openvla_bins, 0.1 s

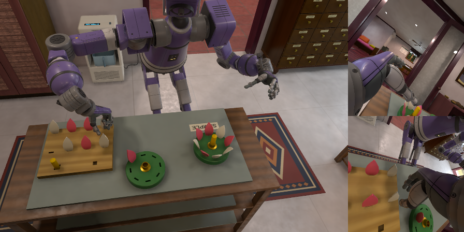R -296 55 992, 3 85 52, 48 -47 74, 31, tips 15 23 124, 24 70 125, 7 70 125, -10 40 66. L 361 -114 1022, -75 55 -37, -59 -29 75, 96, tips 15 12 123, 21 -106 124, 4 -106 125, -13 -107 122. Base. Camera 1612, 3 -67 -74

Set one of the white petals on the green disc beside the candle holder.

124 126 130 122 117 119 83 128 128 128 128 128 128 128 128 128 128 128 128 128 128 128 128 128 128 255 128 128 128 128 128 128 128 128 128 128 128 128 128 128 128
